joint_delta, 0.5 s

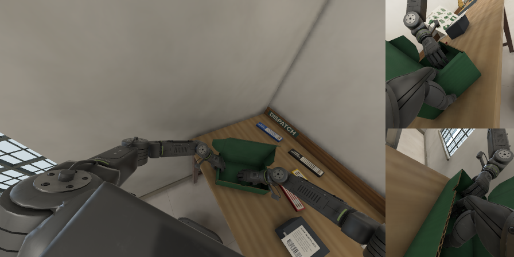R joints 49 40 -91 76 109 -36 -86, 448 -136 15, 10 3 -99, -8 100 2, 48, tips 13 8 104, 18 66 105, 3 70 105, -10 71 102, -23 73 92. L joints 41 27 -77 74 89 -36 -57, 450 23 21, 1 -11 -99, -13 99 -11, 8, tips 13 -34 102, 18 -54 104, 3 -54 103, -10 -55 101, -23 -54 91. Torso joints 865. Base. Head 24 49. Camera 121 31 731, 60 26 -76, 40 -92 0

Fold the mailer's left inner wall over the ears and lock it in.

R487493510481515496473501t500502501i501504500m500500500r500500500l500500500 L500495500493502499498492t505469481i499517494m500509498r500505499l500501500 T499 B500500500
